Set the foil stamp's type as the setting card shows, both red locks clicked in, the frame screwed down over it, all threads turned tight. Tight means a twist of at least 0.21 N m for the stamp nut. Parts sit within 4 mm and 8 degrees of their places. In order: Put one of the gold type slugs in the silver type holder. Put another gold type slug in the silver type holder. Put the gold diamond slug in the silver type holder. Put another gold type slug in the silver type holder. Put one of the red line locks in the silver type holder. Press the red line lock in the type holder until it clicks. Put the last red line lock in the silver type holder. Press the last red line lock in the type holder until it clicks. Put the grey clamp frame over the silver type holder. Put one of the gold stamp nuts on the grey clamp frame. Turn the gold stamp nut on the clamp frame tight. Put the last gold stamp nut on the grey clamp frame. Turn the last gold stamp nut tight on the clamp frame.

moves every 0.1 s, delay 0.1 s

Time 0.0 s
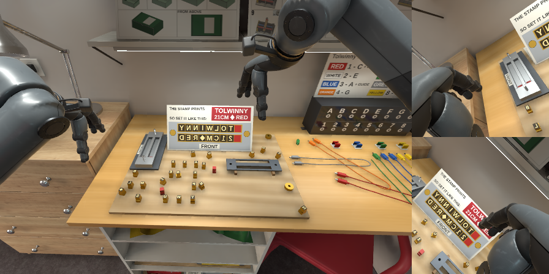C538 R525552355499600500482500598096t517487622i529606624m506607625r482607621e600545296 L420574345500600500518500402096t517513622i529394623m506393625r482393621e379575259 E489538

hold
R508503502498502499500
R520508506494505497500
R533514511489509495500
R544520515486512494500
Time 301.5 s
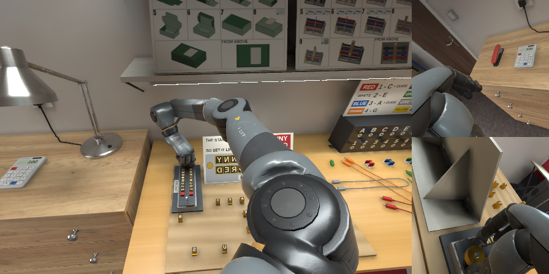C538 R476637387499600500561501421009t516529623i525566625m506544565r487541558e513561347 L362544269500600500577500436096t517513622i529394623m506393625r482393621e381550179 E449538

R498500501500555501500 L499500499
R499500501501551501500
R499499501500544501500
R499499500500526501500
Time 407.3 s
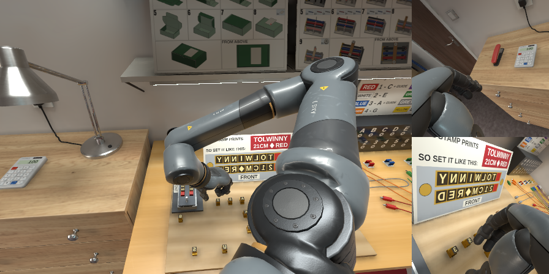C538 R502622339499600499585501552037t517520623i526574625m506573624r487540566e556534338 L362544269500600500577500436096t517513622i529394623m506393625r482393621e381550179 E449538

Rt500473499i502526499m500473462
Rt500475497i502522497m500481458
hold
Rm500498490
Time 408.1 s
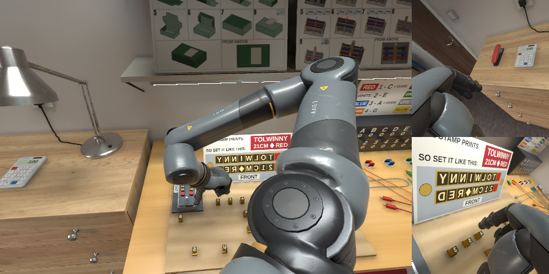C538 R502622339499600499586501552071t516487622i529605624m506544576r487540566e556534338 L362544269500600500577500436096t517513622i529394623m506393625r482393621e381550179 E449538

Rt501500500 B491500467
R503500499 L503499501 B487501450
B484501439
R504500500 L504498501 B482501433
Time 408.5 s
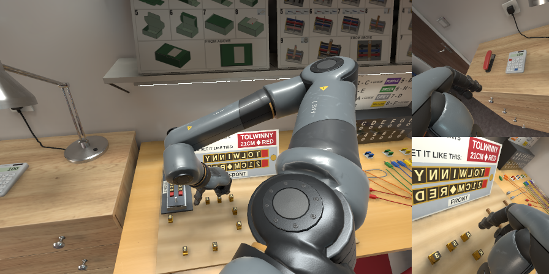C538 R502622339500600499586501552071t517487622i529605624m506544575r487540566e557534338 L362544269500600500577500436096t517513622i529394623m506393625r482393621e382550180 E449538

B482501433
L499500499 B483501435
B484501443
B487501456
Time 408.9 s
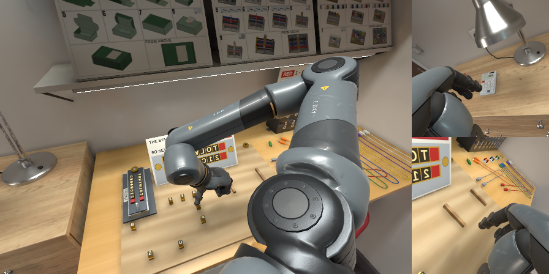C538 R502622339499600499586501552071t517487622i529605624m506544575r487540566e556533337 L362543270500600500577500436096t517513622i529394623m506393625r482393621e380550180 E449538

R499500500 L500500499 B492500471
R498500500 B497500488
R496500500500500499500 L496502498
hold
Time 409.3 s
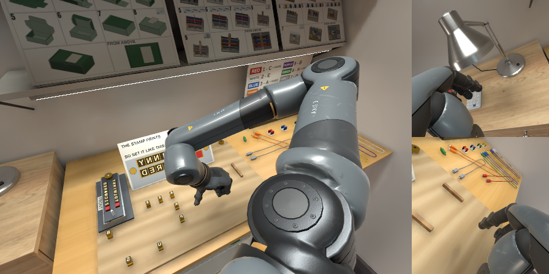C538 R501622339499600499585502552071t517487622i529605624m506544575r487540566e555533338 L362543269500600500577500436096t517513622i529394623m506393625r482393621e380550180 E449538

hold
hold
hold
hold
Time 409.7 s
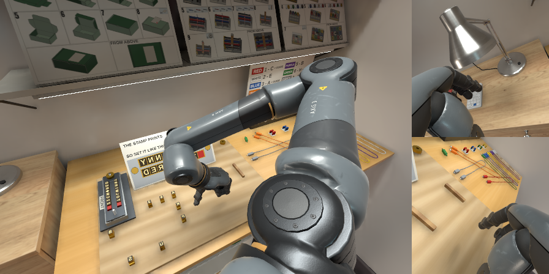C538 R502622339500600499586501552071t517487622i529605624m506544575r487540566e556534338 L362544269500600500577500436096t517513622i529394623m506393625r482393621e381550179 E449538

hold
hold
hold
hold
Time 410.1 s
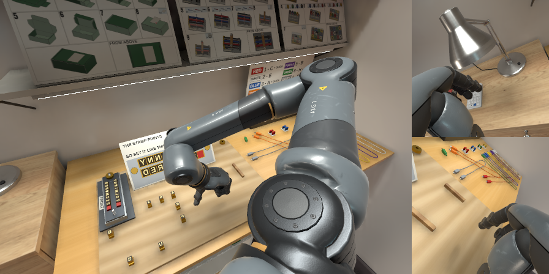C538 R502622339500600499586501552071t517487622i529605624m506544575r487540566e556534338 L362544269500600500577500436096t517513622i529394623m506393625r482393621e381550179 E449538

hold
hold
hold
hold
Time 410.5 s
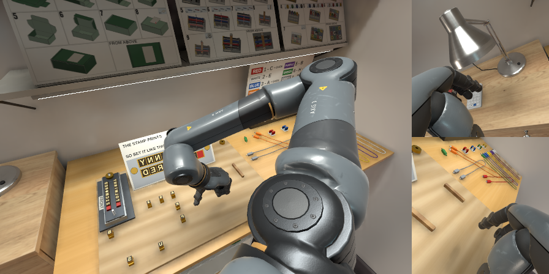C538 R502622339500600499586501552071t517487622i529605624m506544575r487540566e556534338 L362544269500600500577500436096t517513622i529394623m506393625r482393621e381550179 E449538

hold
hold
hold
hold
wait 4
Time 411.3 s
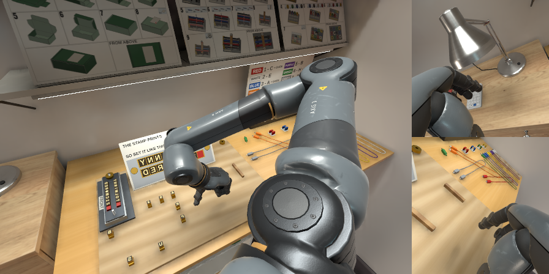C538 R502622339500600499586501552071t517487622i529605624m506544575r487540566e556534338 L362544269500600500577500436096t517513622i529394623m506393625r482393621e381550179 E449538

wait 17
R503501514500495500500t499509502i499493502
R506502530500490500500t500514502i499488502
R509503542500485500500t500517501i499485501
R511504550500482500500t500512500i499489500
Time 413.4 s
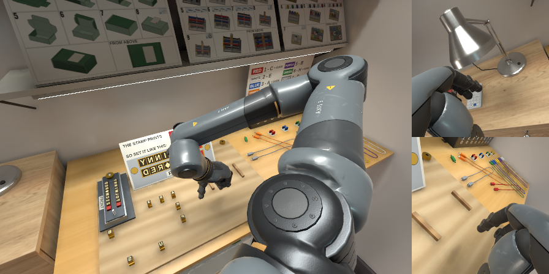C538 R503623348500600498580501560056t517498624i528596626m506544575r487540566e559533336 L362544269500600500577500436096t517513622i529394623m506393625r482393621e381550179 E449538

R511504555500481500500t500510499i499491499
R511504556501480500500t500512500i499490500
R511504555501480501500t500514500i499489500
R511505555501480501500i499488500
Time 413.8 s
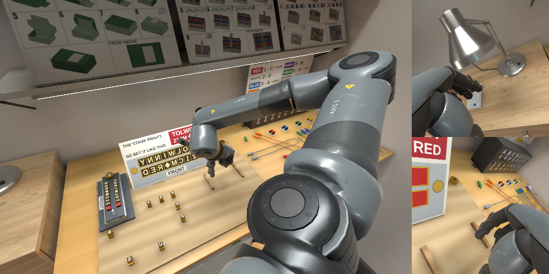C538 R509625372501600499559500581034t517512623i527583625m506544575r487540566e565529331 L362544269500600500577500436096t517513622i529394623m506393625r482393621e381550179 E449538

R511505555501480501500t500502500i500497500
R512506555501480500500t501513498i499486497m500500498r500501498
R511507555501481500500t500499500i500497500m500499500r500500501
R510508555500481501500t500502500i500495500r500500501
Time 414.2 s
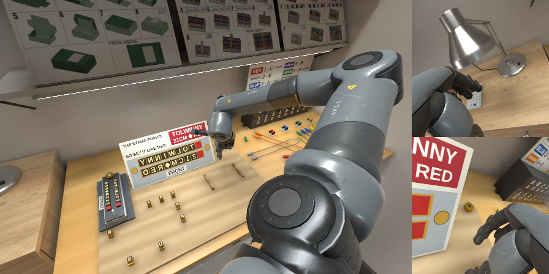C538 R514627396501600499532500595017t517524623i526570624m506544574r487540566e566529329 L362544269500600500577500436096t517513622i529394623m506393625r482393621e381550179 E449538

R510509554500480501500t499496501i500504501m500500501
R511511553501480501500
R510513549501482501500
R508514544501484501500
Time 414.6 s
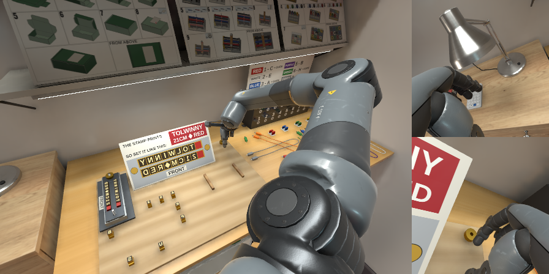C538 R519631419501600500503500600020t517521624i526572625m506544575r487540567e563534334 L362544269500600500577500436096t517513622i529394623m506393625r482393621e381550179 E449538

R506516537501486501500
R505518528501488501500
R503515517502492501500
R502508506
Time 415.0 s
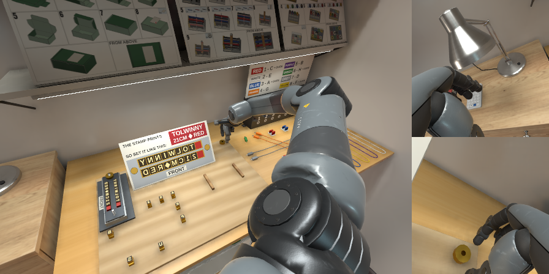C538 R523638433502600500484500599021t517521624i526572625m506544575r487540567e557544339 L362544269500600500577500436096t517513622i529394623m506393625r482393621e381550179 E449538

R500502500501499501500
R499500499
hold
hold
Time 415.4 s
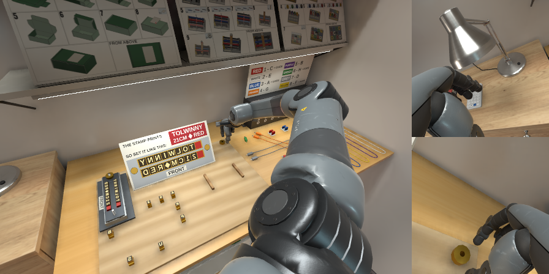C538 R523639434501600502482499598021t517521624i526572625m506544575r487540567e556547340 L362544269500600500577500436096t517513622i529394623m506393625r482393621e381550179 E449538

hold
hold
R499500500
hold
R499500500
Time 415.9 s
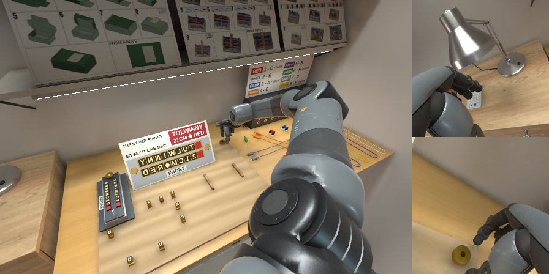C538 R523639434501600502482499598021t517521624i526572625m506544575r487540567e556547340 L362544269500600500577500436096t517513622i529394623m506393625r482393621e381550179 E449538

hold
hold
R496503499
R492506499
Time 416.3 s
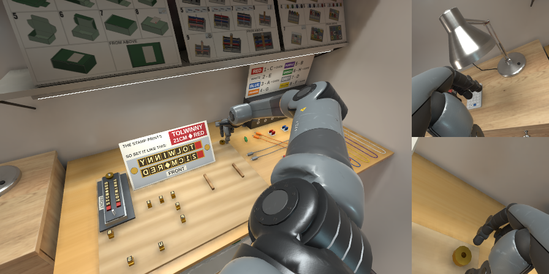C538 R522640434501600502482499598021t517521624i526572625m506544575r487540567e556547340 L362544269500600500577500436096t517513622i529394623m506393625r482393621e381550179 E449538

R492509500
R495511500
R498510500
R500506500
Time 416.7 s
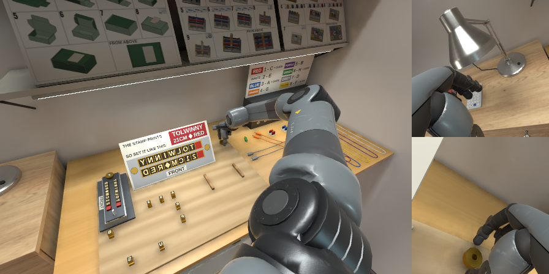C538 R520644434501600501482499598021t517521624i526572625m506544575r487540567e554549341 L362544269500600500577500436096t517513622i529394623m506393625r482393621e381550179 E449538

hold
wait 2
R500500500
Rt500504500i500497500
Rt500507500i499495500
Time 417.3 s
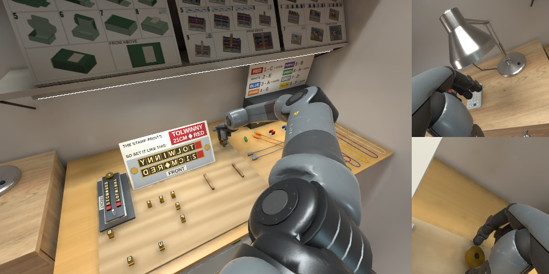C538 R520645434501600502482499598021t517521624i526572625m506544575r487540567e554551341 L362544269500600500577500436096t517513622i529394623m506393625r482393621e381550179 E449538

hold
Rt500505500i499495500
Rt500504500i499495500
Rt501502499i500497499
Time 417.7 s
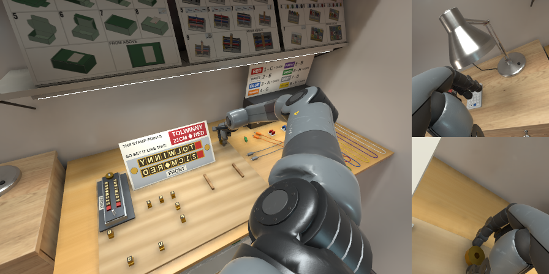C538 R520645434501600502482499598013t517527624i525568625m506544575r487540567e554551341 L362544269500600500577500436096t517513622i529394623m506393625r482393621e381550179 E449538

Rt501508498i499492498m500500498r500500498
Rt502514496i499487496m500500497r500500497
Rt502516495i499486495m500500497
Rt503516495i499485495m500500497r500500497
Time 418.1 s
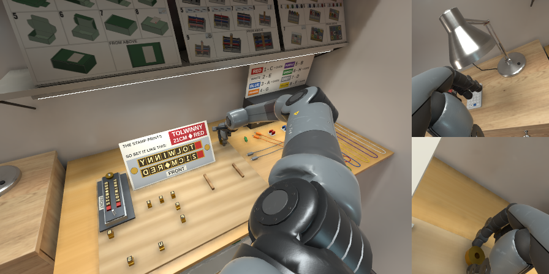C538 R520645434501600502482499598010t516528623i525566625m506544573r487540565e554551341 L362544269500600500577500436096t517513622i529394623m506393625r482393621e381550179 E449538

Rt503515496m500500497r500500497
Rm500500497r500500497
Rm500500497r500500497
hold
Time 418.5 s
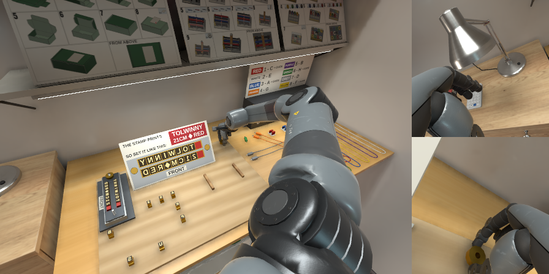C538 R520645434501600502482499598009t515529623i525565625m506544570r487540562e554551341 L362544269500600500577500436096t517513622i529394623m506393625r482393621e381550179 E449538

Rt504515496m500500497r500501497
hold
R500499500m500500497r500501498
hold
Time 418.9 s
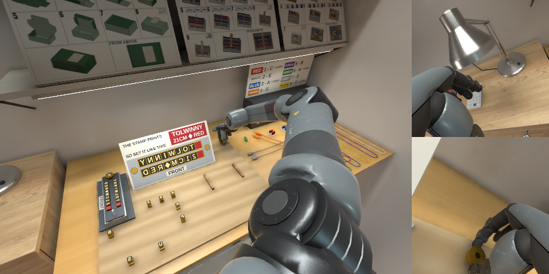C538 R520645434501600502482499598009t515529623i525565625m506544566r487541558e554551341 L362544269500600500577500436096t517513622i529394623m506393625r482393621e381550179 E449538

Rm500501498r500501499
hold
hold
R501485499
R501471498
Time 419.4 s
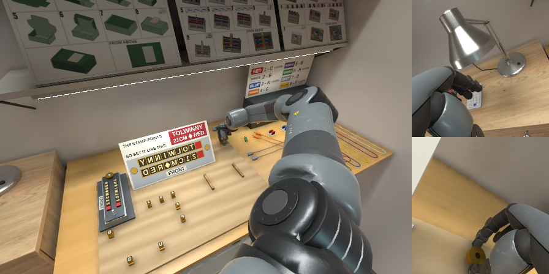C538 R520645434501600502482499598010t515529623i525565625m506545564r487542557e554551341 L362544269500600500577500436096t517513622i529394623m506393625r482393621e381550179 E449538

R505470489500499500500
R510475478500497500500
R515473469499496500500
R516470462499496500500t505515496r500501499
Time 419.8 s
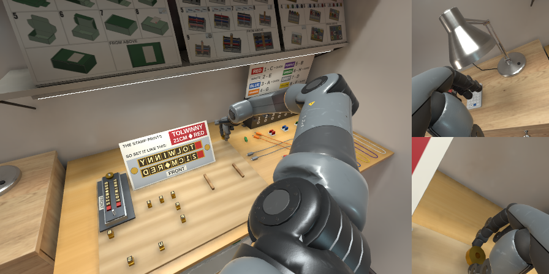C538 R522634430501600502480498598010t515529623i525565625m506545564r487542557e560541337 L362544269500600500577500436096t517513622i529394623m506393625r482393621e381550179 E449538

R506471456499495500500
R491477454499494501500
R473487458499495501500e511485483
R460496462499495500500
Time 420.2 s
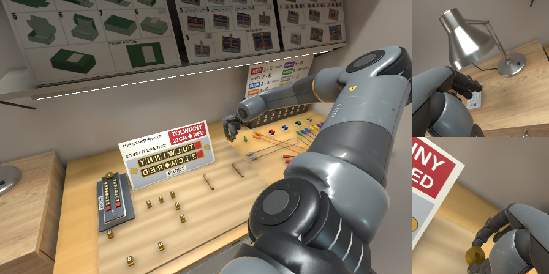C538 R523622412501600502473498596010t516529623i525565625m506545564r486543556e569526325 L362544269500600500577500436096t517513622i529394623m506393625r482393621e381550180 E449538

R453499466499494500500
R454501466499494499500
R455500465499495500500
R455499465499495500500
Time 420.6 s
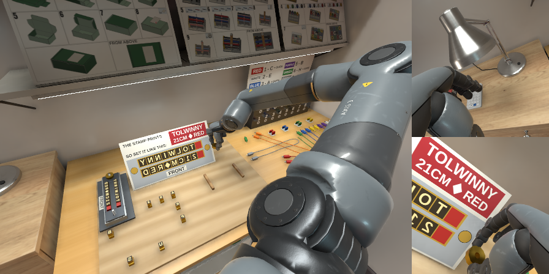C538 R505621396500600501465499594010t516529623i525565625m506545564r486543556e570525324 L362544269500600500577500436096t517513622i529394623m506393625r482393621e381550179 E449538

R455499466500495500500
R455500466500495500500
R455500466499495500500
R455500466499495500500
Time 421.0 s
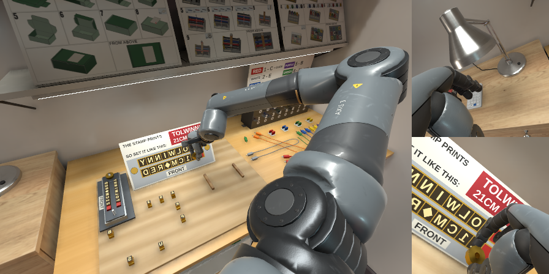C538 R485621382500600501458499591010t516529623i525565625m506545564r486543556e566528329 L362544269500600500577500436096t517513622i529394623m506393625r482393621e381550179 E449538

R456500466500494500500
R456500465500494500500
R455499465500495500500e471516520
R455499466500495500500
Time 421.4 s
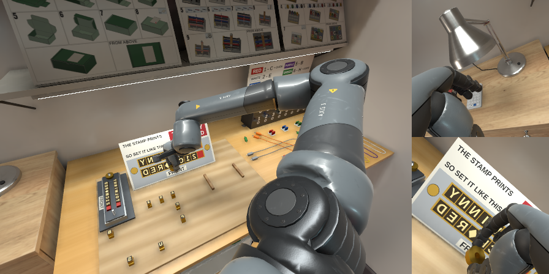C538 R465621366500600500451500587010t516529623i525565625m506545564r486543556e558535337 L362544269500600500577500436096t517513622i529394623m506393625r482393621e381550179 E449538

R456500466500495500500
R456501466500495500500
R456500466500495500500
R456500466500495500500
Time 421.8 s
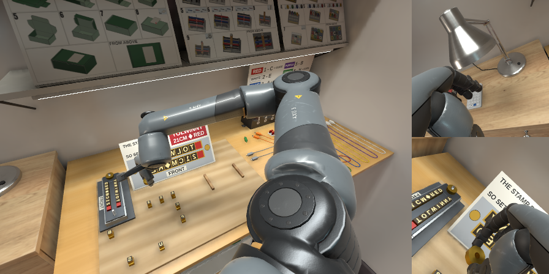C538 R445622352500600499445501583010t516529623i525565625m506545564r486543556e542543345 L362544269500600500577500436096t517513622i529394623m506393625r482393621e381550179 E449538

R456502466501495500500e453517506
R458507468500494501500e455514503
R471514477500495501500
R485519488500497500500
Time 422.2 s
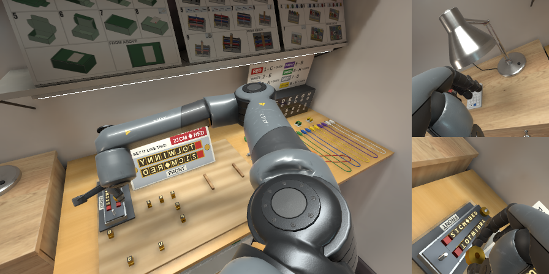C538 R426623337500600499438501579010t516529623i525565625m506545564r486543556e522550348 L362544269500600500577500436096t517513622i529394623m506393625r482393621e381550179 E449538

R495518496
R500512499
R501506500
hold
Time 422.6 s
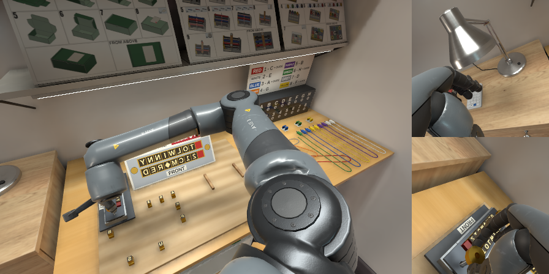C538 R422630334501600499436501577010t516529623i525565625m506545564r486543556e517555348 L362543269500600500577500436096t517513622i529394623m506393625r482393621e381550179 E449538

hold
hold
R501501501
R501503501
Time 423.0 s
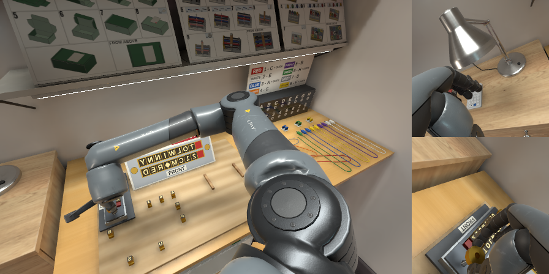C538 R422631334501600499436501577010t516529623i525565625m506545564r486543556e517555348 L362544269500600500577500436096t517513622i529394623m506393625r482393621e381550180 E449538

R500503501
R500503500
R500503500
R500503500
